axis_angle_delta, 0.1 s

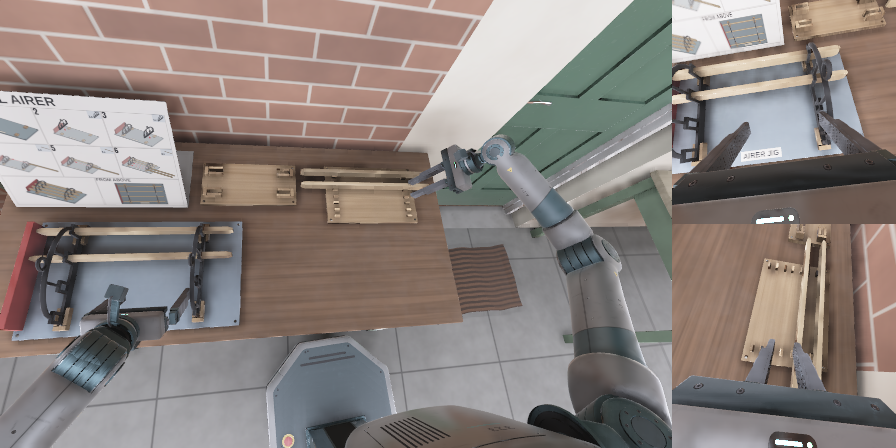R 680 -237 939, 4 52 -85, 100 -6 0, 34. L 427 490 961, 50 -4 -87, -7 -100 0, 128. Base. Camera 279 232 1755, 34 -22 -92, -14 -97 18

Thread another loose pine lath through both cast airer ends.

right position: 2.0 -7.1 0.0; rotation: -0.46 0.89 0.04 0.1
left position: 0.0 0.0 0.0
base: 0.0 0.0 0.0
